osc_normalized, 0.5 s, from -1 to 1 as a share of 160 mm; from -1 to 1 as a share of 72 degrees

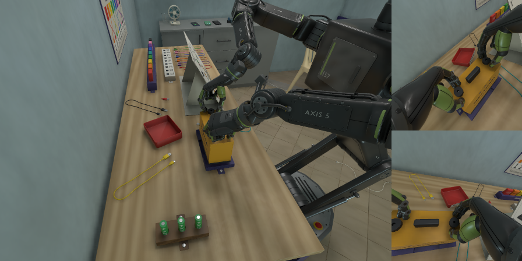R 509 -72 140, 12 29 -95, 90 -44 -2, 32, tips 15 23 124, 24 70 125, 7 70 125, -10 40 65, -22 40 59. L 510 69 140, -13 -26 -96, -91 42 1, 32, tips 15 -23 124, 24 -70 126, 6 -71 125, -10 -40 66, -22 -39 59. Base. Camera 671 503 566, -13 -73 -67, -98 18 0

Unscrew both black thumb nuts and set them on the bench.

[-0.007, 0.017, 0.001, -0.013, 0.008, -0.562, 0.33, 0.000, 0.000, 0.000, 0.000, 0.000, 0.000, 0.000, 0.000, 0.000, 0.000, 0.000, 0.000, -0.003, -0.007, 0.005, 0.005, 0.000, 0.003, -0.009, 0.001, -0.208, 0.31, 0.000, 0.000, 0.000, 0.000, 0.000, 0.000, 0.000, 0.000, 0.000, 0.000, 0.000, 0.000, 0.000, 0.000, 0.000, 0.000, 0.000, 0.000]
